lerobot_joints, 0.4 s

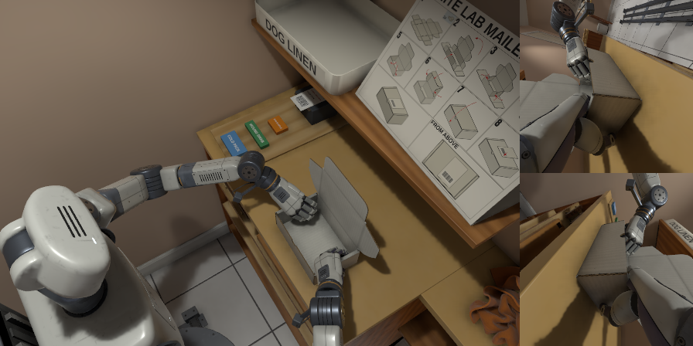R joints 29 48 -47 115 39 -38 -32, 558 -140 824, 66 -4 -75, 24 96 16, 9, tips 12 36 123, 21 58 124, 4 61 125, -13 63 121, -28 64 110. L joints 41 31 -45 93 73 -55 -75, 602 61 824, 55 -17 -82, 17 98 -9, 22, tips 15 -29 124, 21 -65 125, 4 -67 125, -12 -67 122, -28 -69 109. Torso joints 639. Base. Camera 189 -404 1894, 30 50 -81, 79 -60 -8
{"right_j1.pos": 29.0, "right_j2.pos": 48.0, "right_j3.pos": -46.8, "right_j4.pos": 114.5, "right_j5.pos": 39.2, "right_j6.pos": -38.2, "right_j7.pos": -31.5, "right_grip.pos": 9, "right_thumb_x.pos": 12.5, "right_thumb_y.pos": 35.9, "right_thumb_z.pos": 122.6, "right_index_x.pos": 21.0, "right_index_y.pos": 58.5, "right_index_z.pos": 123.7, "right_middle_x.pos": 3.8, "right_middle_y.pos": 60.7, "right_middle_z.pos": 124.6, "right_ring_x.pos": -12.8, "right_ring_y.pos": 62.7, "right_ring_z.pos": 121.4, "right_little_x.pos": -27.8, "right_little_y.pos": 63.7, "right_little_z.pos": 109.8, "left_j1.pos": 41.0, "left_j2.pos": 30.7, "left_j3.pos": -45.0, "left_j4.pos": 92.6, "left_j5.pos": 73.3, "left_j6.pos": -54.6, "left_j7.pos": -75.2, "left_grip.pos": 22, "left_thumb_x.pos": 15.2, "left_thumb_y.pos": -29.3, "left_thumb_z.pos": 123.9, "left_index_x.pos": 21.0, "left_index_y.pos": -64.6, "left_index_z.pos": 125.1, "left_middle_x.pos": 4.2, "left_middle_y.pos": -67.1, "left_middle_z.pos": 125.1, "left_ring_x.pos": -12.5, "left_ring_y.pos": -66.9, "left_ring_z.pos": 121.6, "left_little_x.pos": -28.0, "left_little_y.pos": -69.1, "left_little_z.pos": 109.4, "t1.pos": 639.5, "forward.pos": 0.0, "left.pos": 0.0, "turn_left.pos": 0.0}

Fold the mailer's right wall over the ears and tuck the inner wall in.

{"right_j1.pos": 27.1, "right_j2.pos": 47.5, "right_j3.pos": -47.2, "right_j4.pos": 112.7, "right_j5.pos": 36.2, "right_j6.pos": -35.8, "right_j7.pos": -32.3, "right_grip.pos": 0, "right_thumb_x.pos": 15.8, "right_thumb_y.pos": 41.0, "right_thumb_z.pos": 121.1, "right_index_x.pos": 20.9, "right_index_y.pos": 57.9, "right_index_z.pos": 123.1, "right_middle_x.pos": 3.8, "right_middle_y.pos": 60.2, "right_middle_z.pos": 124.5, "right_ring_x.pos": -12.7, "right_ring_y.pos": 62.2, "right_ring_z.pos": 121.3, "right_little_x.pos": -27.2, "right_little_y.pos": 61.9, "right_little_z.pos": 109.5, "left_j1.pos": 41.5, "left_j2.pos": 30.1, "left_j3.pos": -45.2, "left_j4.pos": 91.5, "left_j5.pos": 73.5, "left_j6.pos": -54.9, "left_j7.pos": -75.6, "left_grip.pos": 24, "left_thumb_x.pos": 15.3, "left_thumb_y.pos": -27.3, "left_thumb_z.pos": 124.2, "left_index_x.pos": 21.0, "left_index_y.pos": -65.5, "left_index_z.pos": 125.5, "left_middle_x.pos": 4.5, "left_middle_y.pos": -65.9, "left_middle_z.pos": 124.8, "left_ring_x.pos": -12.5, "left_ring_y.pos": -67.0, "left_ring_z.pos": 121.6, "left_little_x.pos": -27.9, "left_little_y.pos": -68.9, "left_little_z.pos": 109.4, "t1.pos": 638.3, "forward.pos": 0.0, "left.pos": 0.0, "turn_left.pos": 0.0}
